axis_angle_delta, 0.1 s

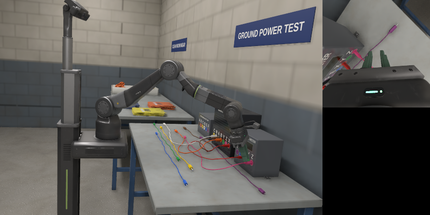R 693 -450 956, 35 -12 -93, -62 -77 -13, 23. Base. Camera 84 -1546 1370, 18 97 -17, 98 -17 7

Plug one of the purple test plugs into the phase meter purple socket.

position: 0.0 -1.9 -0.4; rotation: 0.13 -0.11 -0.99 9.1
base: 0.0 0.0 0.0
